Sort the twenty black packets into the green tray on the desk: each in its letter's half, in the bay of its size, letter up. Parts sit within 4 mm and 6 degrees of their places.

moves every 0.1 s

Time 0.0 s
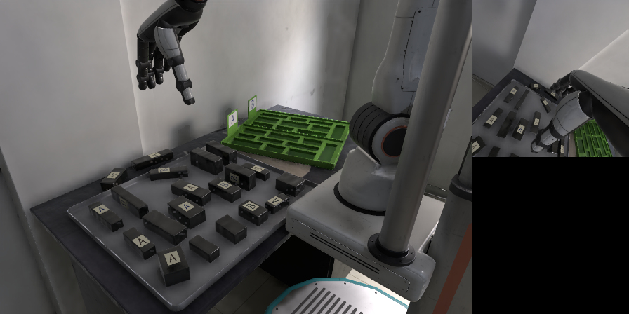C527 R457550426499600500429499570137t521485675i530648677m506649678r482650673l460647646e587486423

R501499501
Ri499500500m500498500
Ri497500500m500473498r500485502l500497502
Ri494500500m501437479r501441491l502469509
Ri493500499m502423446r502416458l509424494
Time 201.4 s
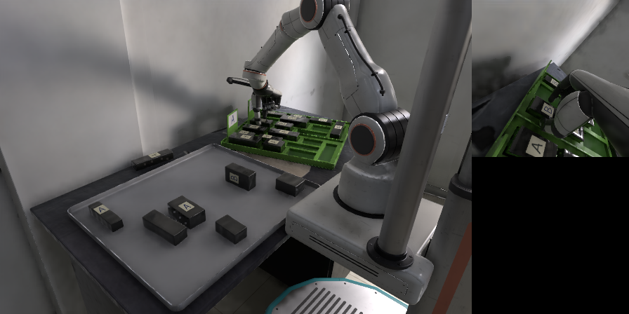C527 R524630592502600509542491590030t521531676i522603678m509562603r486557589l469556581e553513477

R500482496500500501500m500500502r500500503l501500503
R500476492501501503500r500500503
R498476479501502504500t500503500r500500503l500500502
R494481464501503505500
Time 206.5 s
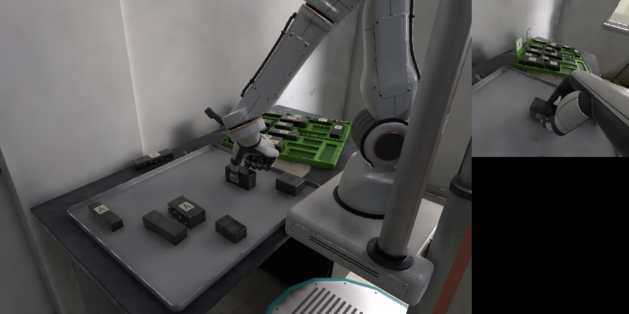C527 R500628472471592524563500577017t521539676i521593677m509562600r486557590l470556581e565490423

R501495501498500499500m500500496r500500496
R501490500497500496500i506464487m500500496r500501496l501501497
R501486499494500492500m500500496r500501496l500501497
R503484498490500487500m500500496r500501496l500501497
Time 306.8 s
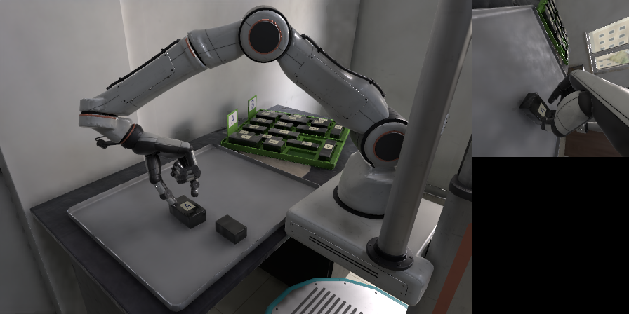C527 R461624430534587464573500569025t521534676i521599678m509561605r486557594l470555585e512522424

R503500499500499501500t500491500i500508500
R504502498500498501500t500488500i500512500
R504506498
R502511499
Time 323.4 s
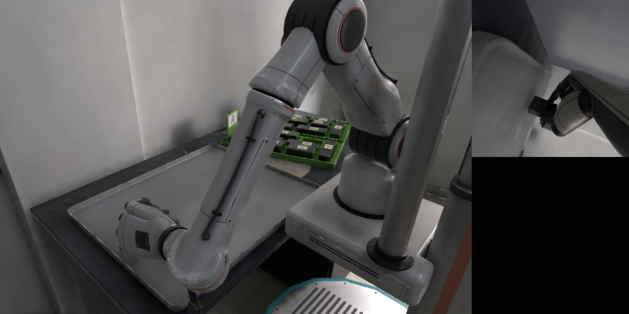C527 R450625402502537593400499502022t522537676i522596678m509564589r486561579l469560572e531514383

R500500501
hold
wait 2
R500501501
R500503500
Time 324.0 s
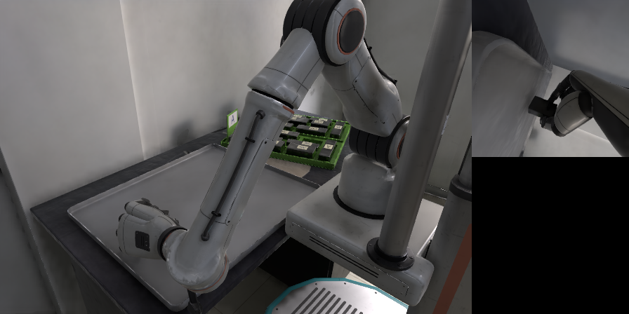C527 R450625402502537593400500502022t522537676i522596678m509564589r486561579l469560572e531515383

R500504500
R501505500
R501505501
R501503501
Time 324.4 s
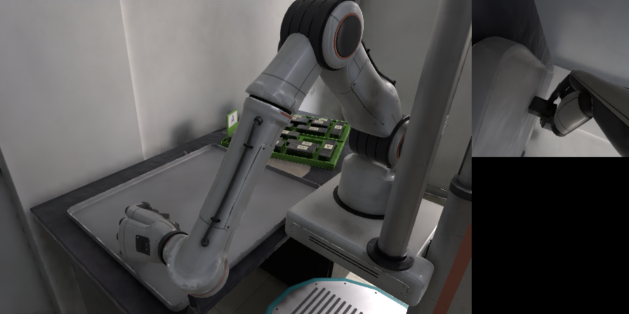C527 R450628402502537593400500502022t522537676i522596678m509564589r486561579l469560572e530516382

hold
R501500501499500500500
hold
R501499501500500500500
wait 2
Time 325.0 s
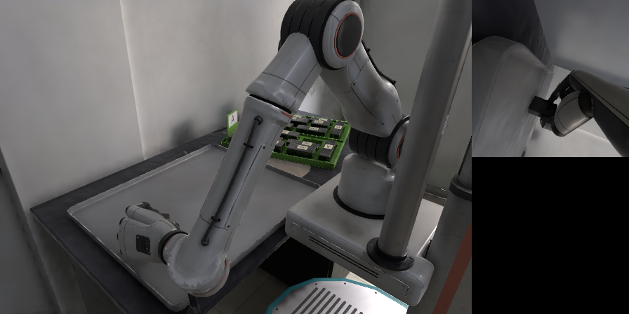C527 R450628402502537593400500502022t522537676i522596678m509564589r486561579l469560572e530516382

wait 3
R500499500t502527492i504472491
R500499499t501512497i502488497
Rt500499500i500501500
R501499499t500499500i500501500
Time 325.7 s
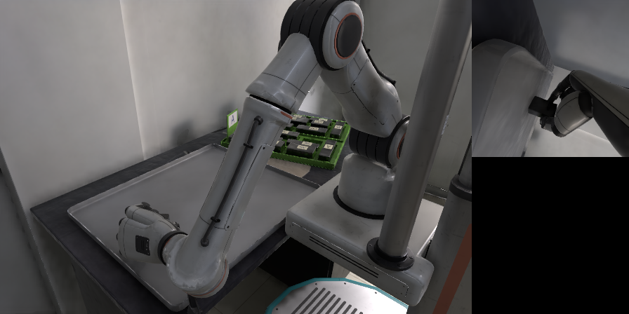C527 R450628402502537593400500502025t522535676i522598678m509564589r486561579l469560572e530516382

Rt500498500i500501500
R500498499t500498500i500501500
R500497496t500496500i500504500m500500501r500500501l500500501
R500495491t500492500i500508500m500499507r500500504l500499502
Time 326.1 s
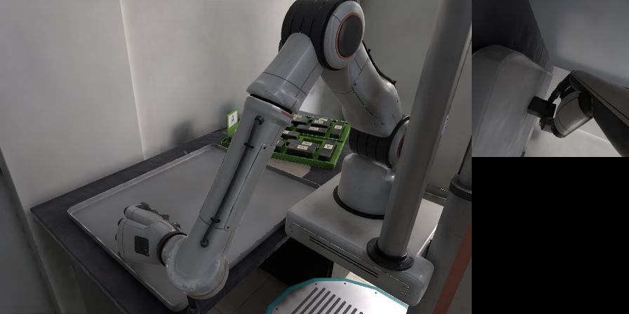C527 R450627400502537593400499502030t522532676i522601678m509564590r486561580l468560572e530516382

R501490487497500500500t500494500i500506500m500497510r500499506l501497507
R501483486493500500500m500498511r500497510l502495507
R500474492486500501500m500500508l501498507
R500469502479501501500m500501506r500500504
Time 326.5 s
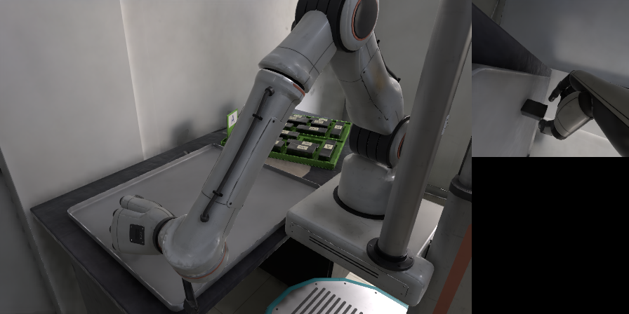C527 R450619395501550586400499502036t522527676i522606678m509562603r486558590l469555581e536510385

R501468510475501500500r500500503l500501504
R501469514473500500500
R501470516471500501500
R502473517470501501500r500499502
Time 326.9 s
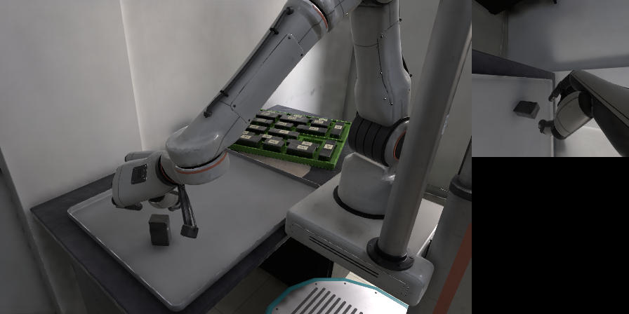C527 R450608399501580560400500502036t522527676i522606678m509562605r486558592l469556584e552495404

R502476518470501501500l501499501
R501479518470500501500
R501484516474500501500
R501489513479501501500
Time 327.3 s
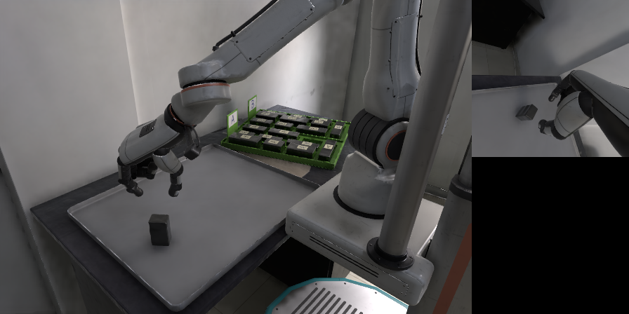C527 R450602404500597524400500502036t522527676i522606678m509562605r486557594l470555585e569489418

R501493511483501501500
R501495511485500501500
R501496510486500500500
R501498509487501500500
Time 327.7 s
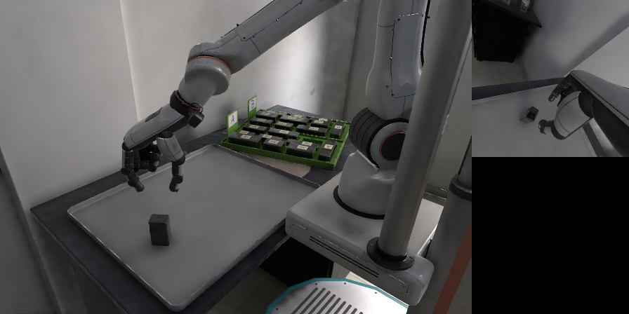C527 R450600407500600503400500502036t522527676i522606678m509562605r486557594l470555585e574488421

R501499508488501500500
R502500509488500500500
R501500508488500501500
R501501508488501501500
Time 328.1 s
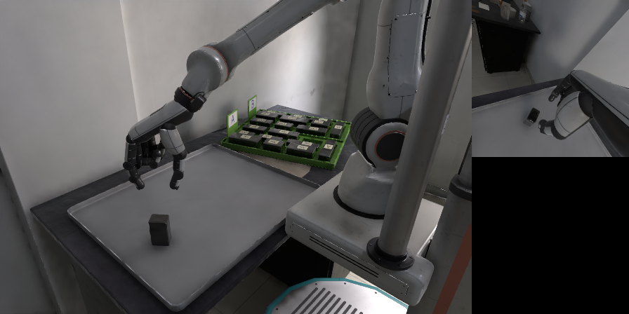C527 R450600410499599486400500502036t522527676i522606678m509562605r486557594l470555585e575488422

R501503508488500500500
R501504509487500500500
R501503508487500501500
R501505508487500501500
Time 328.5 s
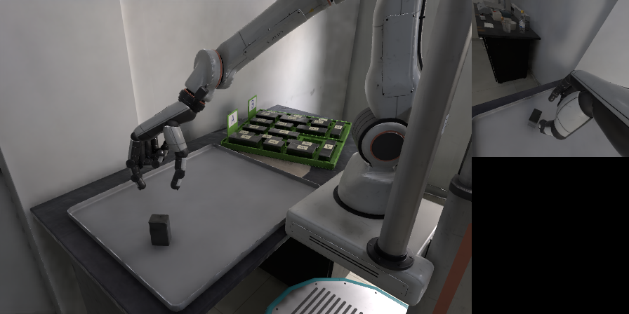C527 R450602412499595468400500502036t522527676i522606678m509562605r486557594l470555585e572489423

R501510512483500501500
R501515516478501501500
R501521517475501501500
R501528517474500501500
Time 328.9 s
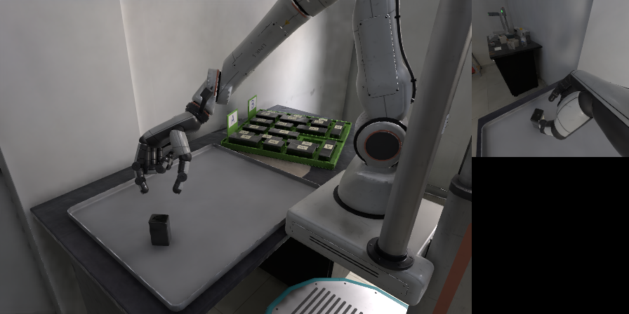C527 R451609417498580440400500502036t522527676i522606678m509562605r486557594l470555585e559491430

R501532514477500501500
R501533507482501501500
R501528500489501500500
R502518497
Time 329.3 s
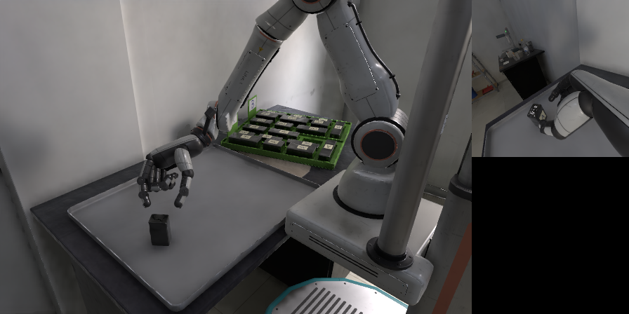C527 R450621418498564423400500502036t522527676i522606678m509562605r486557594l470555585e541501442

R502509497
R502503498
R502500499500500500500
hold
hold
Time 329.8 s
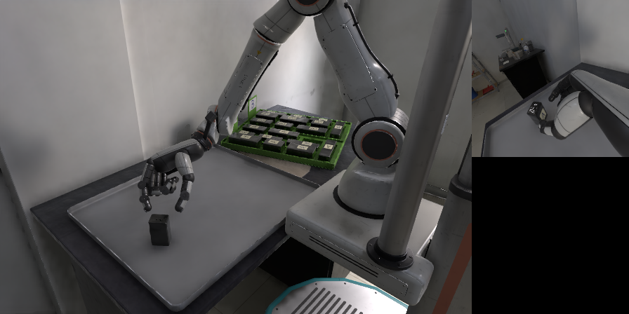C527 R451622418498564423400500502036t522527676i522606678m509562605r486557594l470555585e539502443

R501499500
hold
R501498499
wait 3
R501500497i499501500
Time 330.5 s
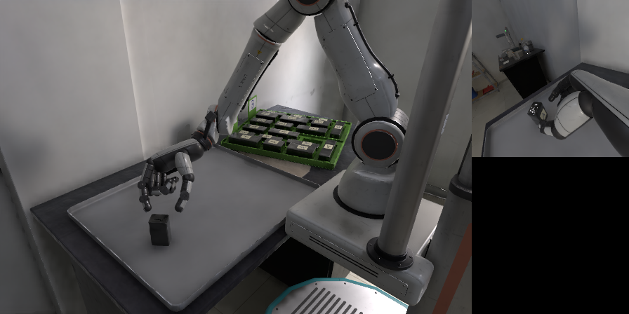C527 R450622417498564423400500502036t522527676i522606678m509562605r486557594l470555585e539502443

R502501494501501500500
R502503493
R501504492
R500509489
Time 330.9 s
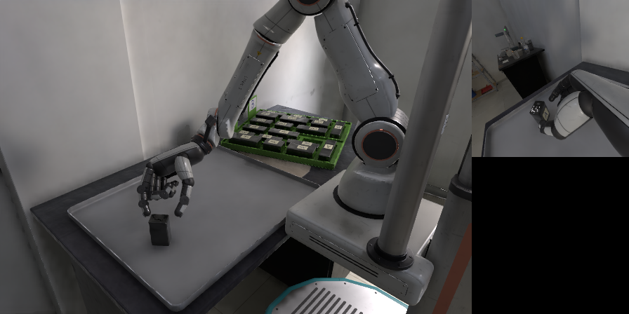C527 R451624414497565424400500503037t522527676i521607678m509562605r486557594l470555585e539501442

R500512485
R501510487
R502506491
R501502496
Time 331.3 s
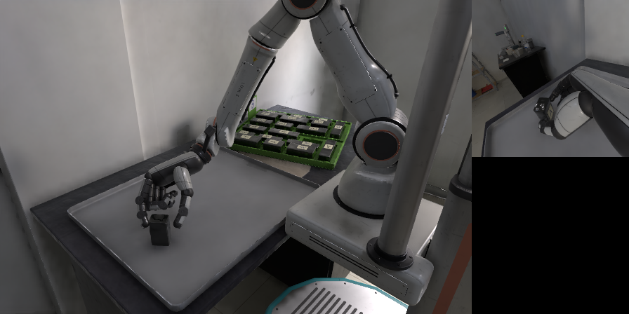C527 R451629409498565424400500503037t522527676i521607678m509562605r486557594l470555585e536503441

hold
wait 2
Rt499505500i500494500
Rt499511500i500489500
Rt499511500i500488500
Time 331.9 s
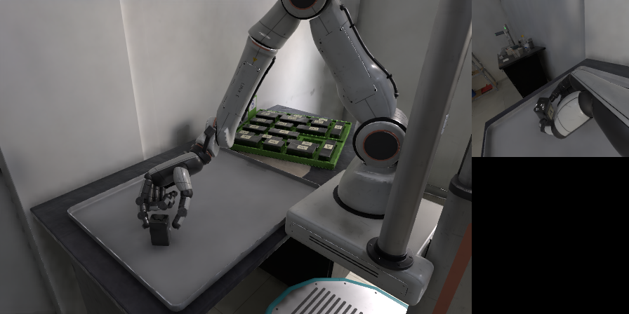C527 R450629409497565424400500503029t521531676i521602678m509562605r486557594l470555585e535503440

Rt501508499i501491498m500500499r500500498l500501499
Rt502520495i503480494m500500496r500500496l501501497
Rt503533490i505468489m500500495r500500496l501501496
R502497501t503537488i505466488m500500495r500500496l501501496
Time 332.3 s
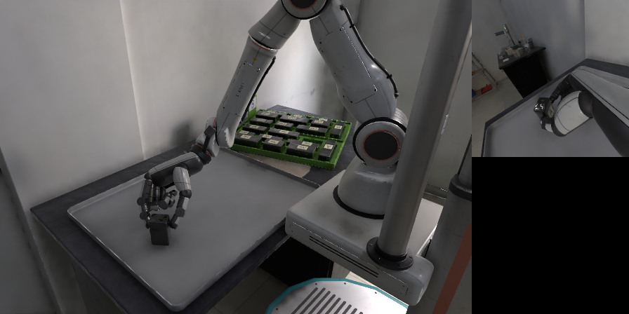C527 R450629409497565424400500503022t521536676i522596677m509562601r486557591l470556582e535503440

R503493502499501500500t503537488i505465488m500500495r500500496l501501496
R507488507496503498500m500500496r500500496
R513483515493506494500t504536488m500500496r500501496l500501497
R521481523488510490500m500500496r500501496l500500497
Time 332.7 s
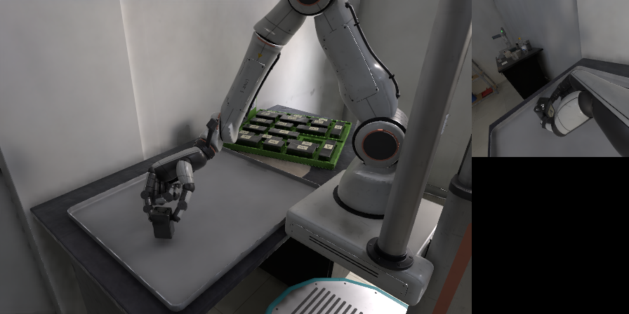C527 R453624412496561421400504508021t521537676i521596677m510562596r486557586l470557578e540501441

R528481530484513488500m500500496r500501496l500501497
R533483534482515486500i506464488m500500496r499501496l500501497
R534484536481515485500m500501496l500501497
R534486535480515484500r499502498l500501498
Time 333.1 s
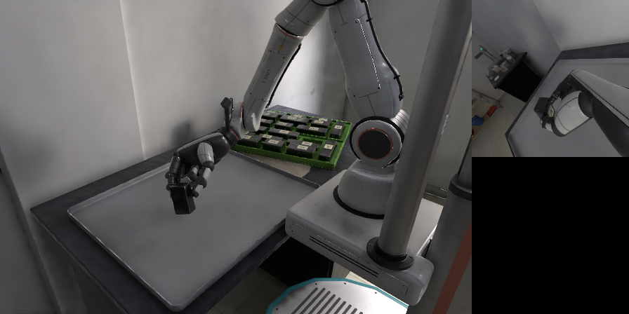C527 R465615426486541410408528526021t521537676i521596677m510562591r486558581l469559574e550497445

R534487534480515484500
R535488534480515485500t503534489i506466488m500501499r500502499l500501499
R534489533480514485500t503533490i506467489r500502499
R534491532480514485500t503532490
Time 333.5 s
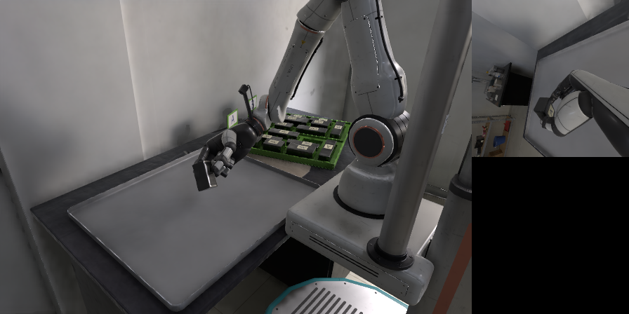C527 R479609441470518406425556535022t521537676i521597678m510564589r486561580l469560572e560495448

R534492532480514485500
R534493532480514485500t503533490
R534494532479514485500t503534489i504466488
R533495530479513486500
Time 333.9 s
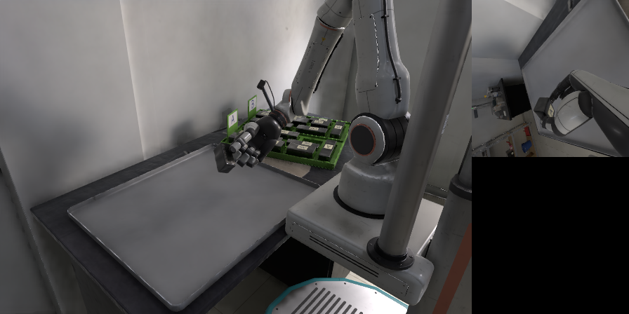C527 R491605453452502412446578531022t521537676i522597678m510564589r486561580l469560572e568494450

R533495529479513486500
R533496530479514486500
R532498529478514487500
R533499529478514487500t504533490i506467489
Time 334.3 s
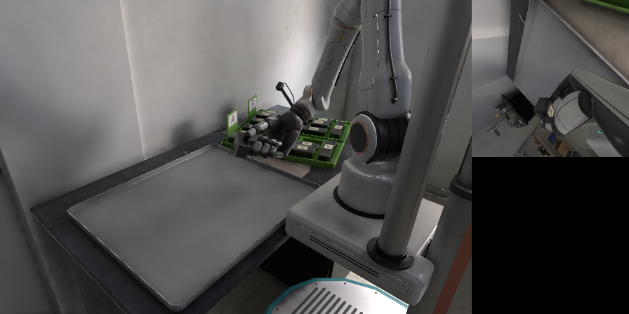C527 R506603469430487430472596510022t521537676i521597677m510564589r486561580l469560572e575494452

R532499529479514488500
R532499528480514488500
R531500527481514488500
R530501527481514486500
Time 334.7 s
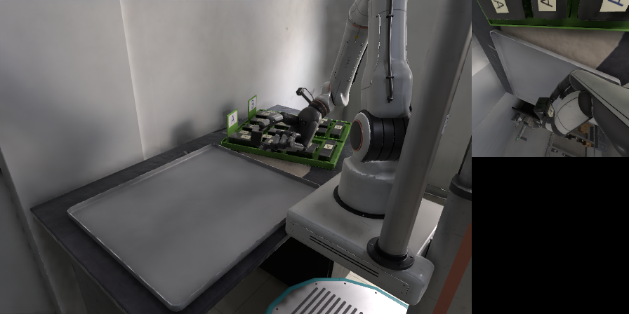C527 R519603482413485453491598485022t521537676i522597678m510564589r486561580l469560572e581494454

R530501528481515485500t503534489i504466488
R529502527481515485500
R529502527480515485500
R528503526480515485500
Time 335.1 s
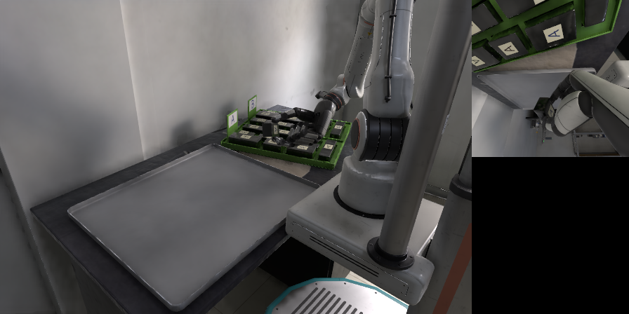C527 R531604495402496478506590457022t521537676i521597677m510564589r486561580l469560572e585494454

R528504526480516486500
R527505526480516487500t504533490i506467490
R526506527480517487500
R526506527481517487500
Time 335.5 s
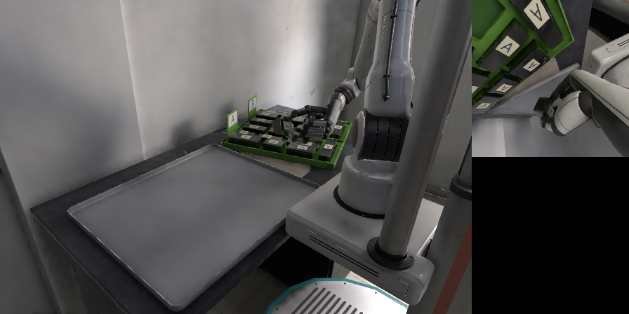C527 R543607508401515502509571431022t521537676i522597678m510564589r486561580l469560572e589496457

R525507526481517488500t503532490i504468489
R525508527480517488500t503531491i503469490
R525509526480517488500
R524509526481518487500t503529491i504470490
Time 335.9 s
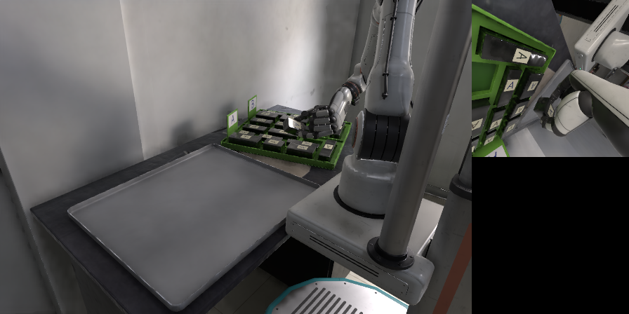C527 R555612521409536519500546411022t521537676i521596678m510564589r486561580l469560572e592499463

R523509525482518488500i505471491
R523510526481518488500t503528492i505472492
R522511526481518488500t503529492i504471491
R522512527481518489500t503531491i504469490
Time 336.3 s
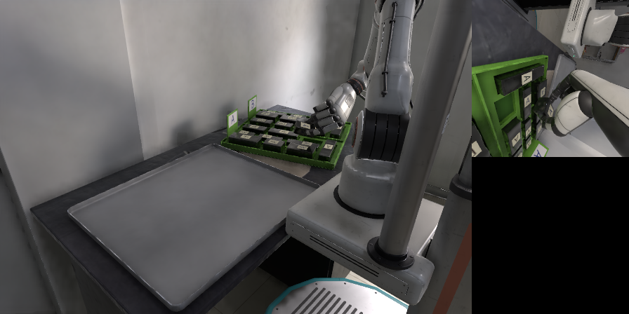C527 R566617533424559528481521404022t521537676i522597678m510564589r486561580l469560572e595503470

R522514526482518489500
R519516523484516490500
R514517517488513493500
R509516511493509496500
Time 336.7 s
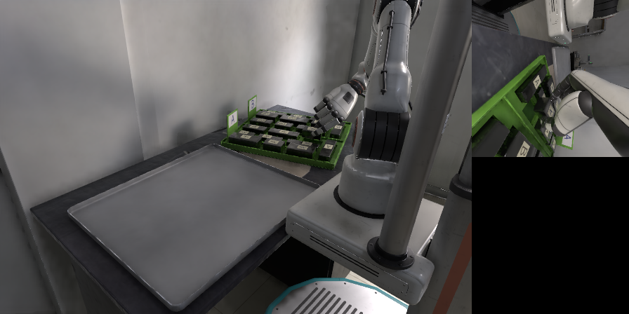C527 R575625543440576526460500408022t521537676i522596678m510564589r486561580l469560572e599511479

R504512504498504498500
R501507500
R500503499
hold
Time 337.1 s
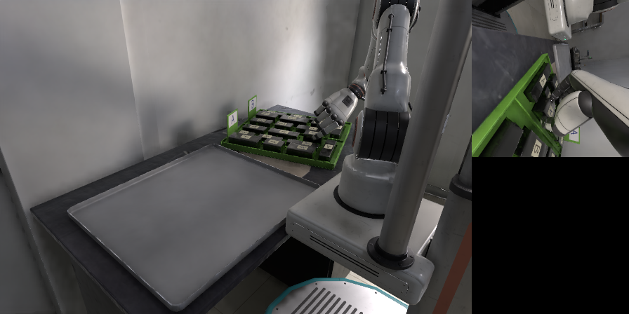C527 R577629544442577526457499410022t521537676i522596678m510564589r486561580l469560572e600513481

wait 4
R499499499
hold
R499499499
hold
hold
R499500499500500499500
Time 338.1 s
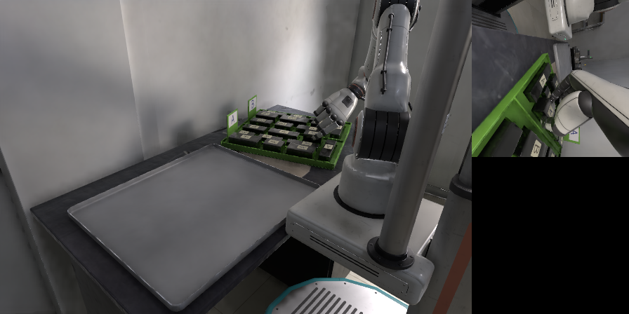C527 R576629544442577527457500410022t521537676i522596678m510564589r486561580l469560572e600513481

R498500499499500499500
R497501499499500499500
R499503499
R500505499t504530491i504470491
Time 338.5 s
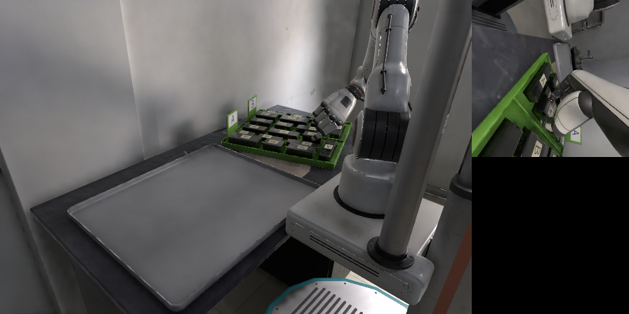C527 R576630544443578526457499410022t521537676i522596678m510564589r486561580l469560572e599513481

R500504499
R500502499
hold
hold
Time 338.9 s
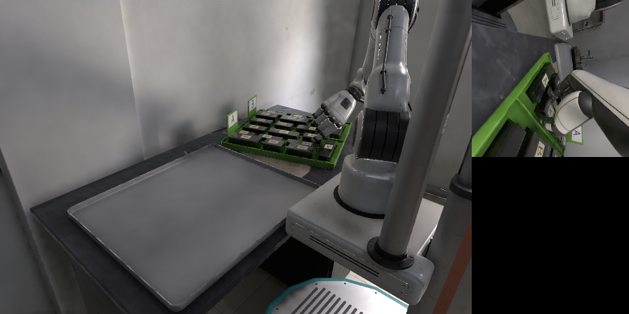C527 R576632544443578526457499410022t522537676i522596678m510564589r486561580l469560572e600514482

Rt503528492i503472492
R500499500t501514497i501486497
Rt500499500i501500500
R500500500i501501500
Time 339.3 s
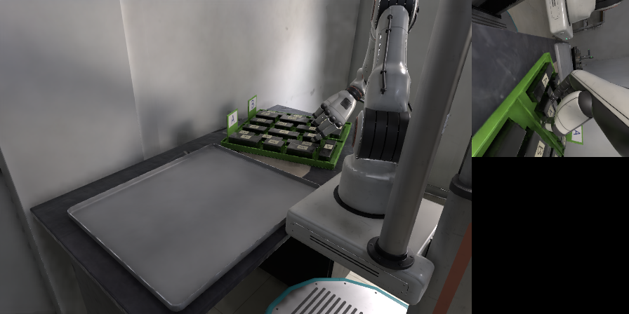C527 R576631544443578526457499410024t522536676i521597678m510564589r486561580l469560572e600514482

R500499500t500499500i501502500
R500494500t500499500i500502500
R499488499t500497500i500502500
R499478499500500499500t500496500i500503500
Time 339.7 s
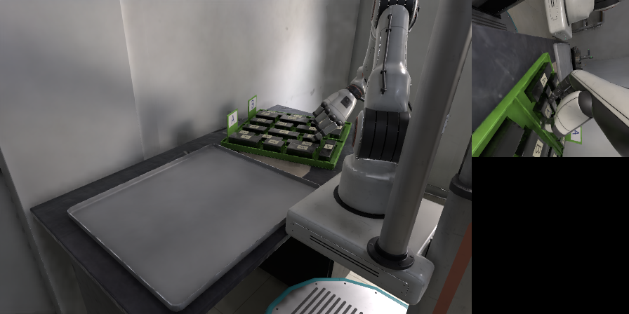C527 R576629544443578526457499410027t521534676i522600678m510564589r486561580l469560572e599513481

R499468500499500497500i500502500m500499505r500498503l501498503
R498457500496500491500m500498510r500496505l500498504
R496451500493500485500m499498512r500497509l501497508
R494448501491500480500m499499510r500499508l500499505
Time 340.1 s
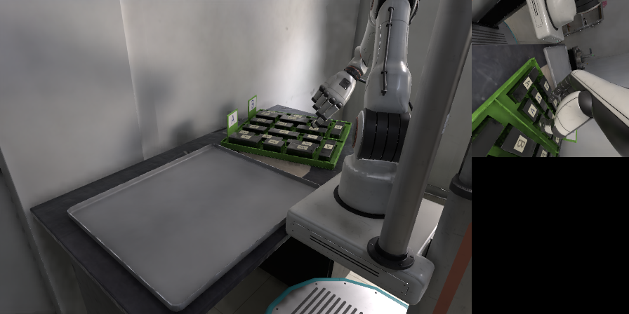C527 R576613544454586523457500410030t521531676i522602678m509562598r486558585l469557577e594506474

R494451501490499479500m499500506r500500506
R495463501491499484500l501500502
R496477501494500489500i499500500m500500502r500500503l501500502
R498490501r500500503l501500502
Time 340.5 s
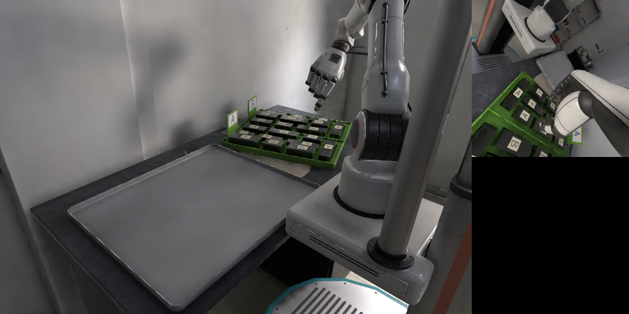C527 R575597544476596512457501410030t521531676i522603678m509561604r486558591l469557581e588503471

Rl500500502
R500500499499500500500m500501501
Rl500499502
Rl501499501
